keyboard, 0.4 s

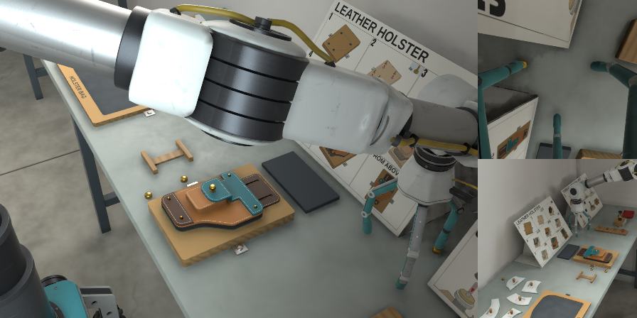R 279 684 569, -2 100 -1, -97 -2 -25, 126, tips 0 -71 200, 60 35 199, -59 34 199. Base. Camera 704, 0 64 76, 100 0 0

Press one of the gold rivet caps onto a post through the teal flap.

> a35 r1 s5 x3 thumb 0 1 -1
